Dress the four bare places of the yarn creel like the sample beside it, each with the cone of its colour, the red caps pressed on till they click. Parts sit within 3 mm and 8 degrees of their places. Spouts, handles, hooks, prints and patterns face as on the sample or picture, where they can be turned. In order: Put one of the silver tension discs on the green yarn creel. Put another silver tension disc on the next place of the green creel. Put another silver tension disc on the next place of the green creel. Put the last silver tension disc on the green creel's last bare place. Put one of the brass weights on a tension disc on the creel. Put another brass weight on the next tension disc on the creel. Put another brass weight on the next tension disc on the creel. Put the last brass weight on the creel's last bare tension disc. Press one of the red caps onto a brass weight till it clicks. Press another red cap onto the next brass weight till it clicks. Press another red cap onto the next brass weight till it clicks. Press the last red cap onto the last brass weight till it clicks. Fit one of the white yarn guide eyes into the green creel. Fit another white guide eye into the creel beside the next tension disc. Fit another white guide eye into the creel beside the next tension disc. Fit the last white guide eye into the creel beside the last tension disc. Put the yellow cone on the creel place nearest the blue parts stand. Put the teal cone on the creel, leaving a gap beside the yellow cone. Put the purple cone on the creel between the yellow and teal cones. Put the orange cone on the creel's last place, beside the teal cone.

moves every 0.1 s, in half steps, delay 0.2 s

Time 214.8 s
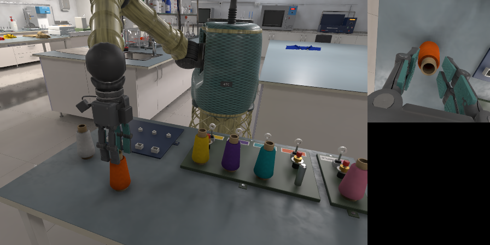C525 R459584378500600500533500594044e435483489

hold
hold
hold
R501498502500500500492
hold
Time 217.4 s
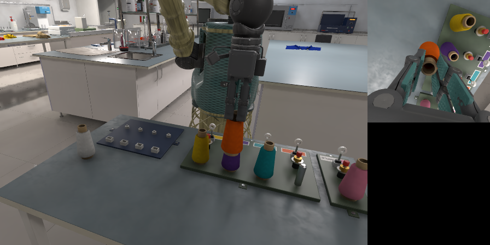C525 R538553382500600500533500594024e478463483

R608470505
R608474505
R608482505
R606504505
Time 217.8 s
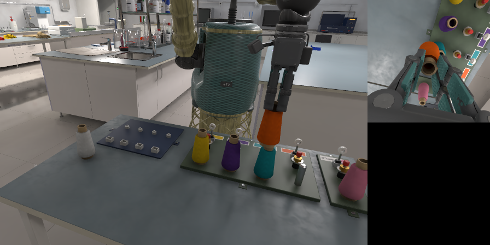C525 R562546383500600500533500594024e493462480

R600526505
R574554502
R548570500
R523564500e520518487
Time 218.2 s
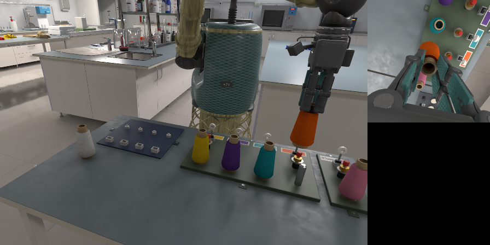C525 R584549384499600500533500594024e509465477

R506542500
R500518502
hold
hold
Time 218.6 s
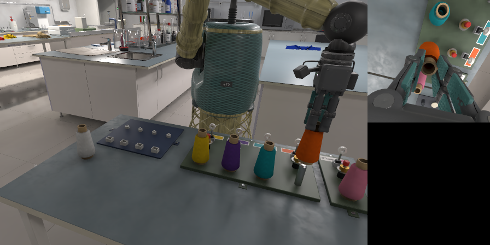C525 R588561384500600500533500594024e514470474

hold
R501504502
R501508502
R500514500
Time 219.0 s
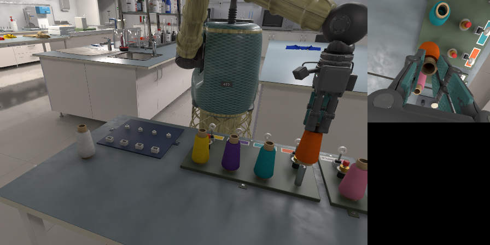C525 R588561384500600500533500594024e514470474

R500516500
R500520500
R500524500
R500536500
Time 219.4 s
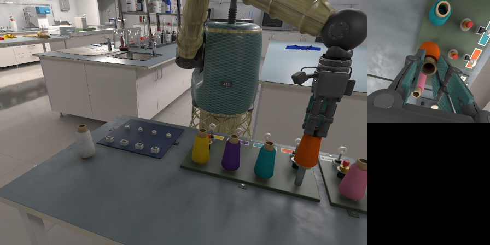C525 R588564384500600500533500594024e514471473

R500546500
R500550500
R500546500
R500538500
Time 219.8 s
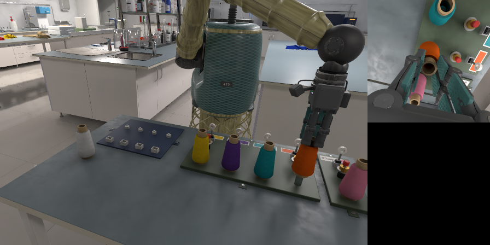C525 R588573384500600500533500594024e515473471

R500528500
R500518500
R500508500
R500502502
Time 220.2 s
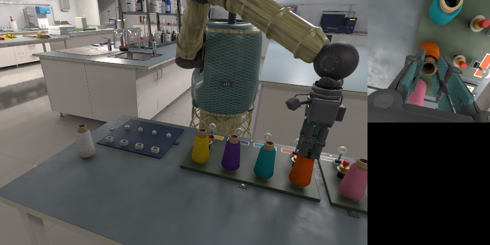C525 R588581384500600500533500594024e515477469

hold
hold
R500504500
R500504500500500500520
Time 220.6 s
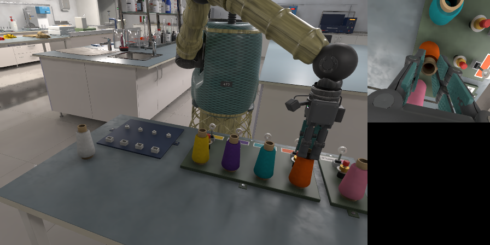C525 R588581384500600500533500594024e515477469

hold
hold
hold
hold
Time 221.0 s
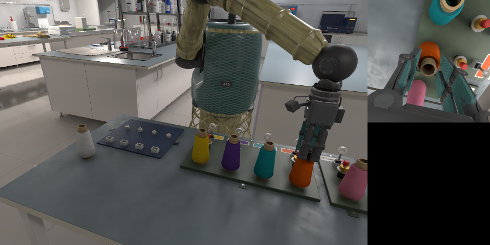C525 R588582384500600500533500594043e515477468

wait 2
R500488500
R500474500500500500540
R501454502500500500540
R503436505500500500540
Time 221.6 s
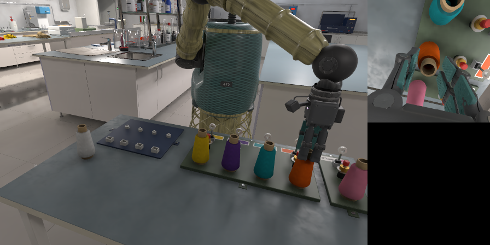C525 R588581384500600500533500594044e515477469

R506422516500500500540
R509418529500500500527
R518426550
R524442566
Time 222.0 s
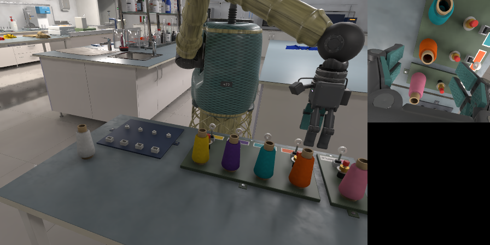C525 R589568386500600500533500594099e514471472

R525464571
R523478564
R517490548e508474527
R511496530
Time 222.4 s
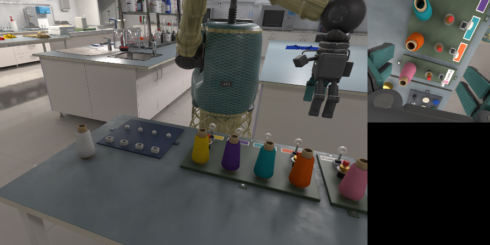C525 R593555398500600499533501594112e513461481

R507498514
hold
hold
R500500500
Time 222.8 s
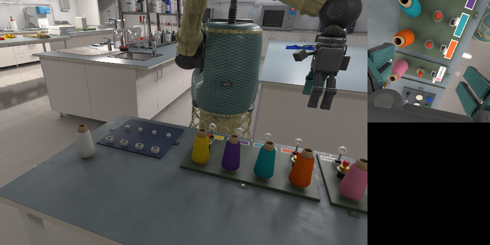C525 R596554406500600499533501594112e514457486

hold
hold
hold
hold
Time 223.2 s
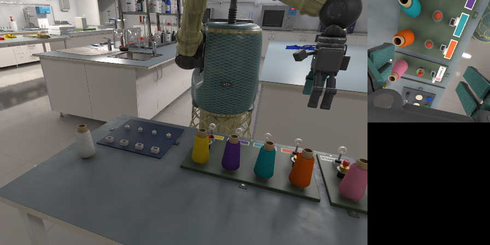C525 R596554406500600500533500594112e514457486

hold
hold
hold
hold
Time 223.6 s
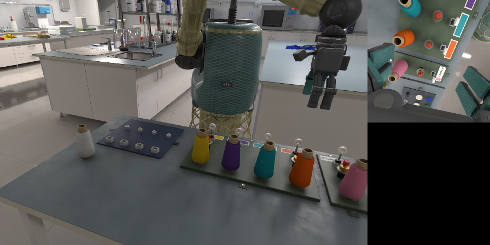C525 R596554406500600500533500594112e514457486

done
